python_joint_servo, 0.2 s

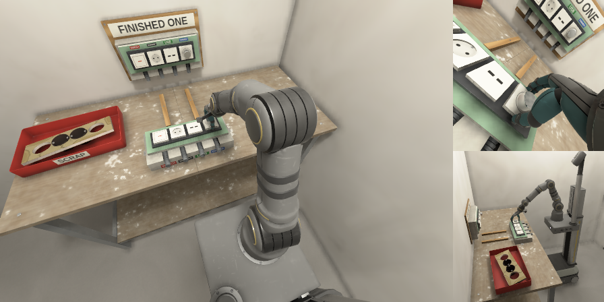R joints 7 16 7 113 2 13 -2, 535 16 88, 1 4 -100, 100 0 1, 53, tips 13 8 104, 20 73 105, 6 73 105. Torso joints 531. Base. Camera 7 134 642, 54 -19 -82, -34 -94 0
arm.servo_j([0.125, 0.280, 0.124, 1.976, 0.042, 0.232, -0.037])
arm.gripper.move(0.053)
arm.move_thumb(0.013, 0.008, 0.104)
arm.move_index(0.020, 0.073, 0.105)
arm.move_middle(0.006, 0.073, 0.105)
torso.move(0.531)
base.move(0.000, 0.000, 0.000)

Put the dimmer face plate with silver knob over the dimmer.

arm.servo_j([0.033, 0.282, 0.041, 1.978, -0.031, 0.227, 0.048])
arm.gripper.move(0.038)
arm.move_thumb(0.018, 0.047, 0.093)
arm.move_index(0.018, 0.052, 0.102)
arm.move_middle(0.005, 0.053, 0.101)
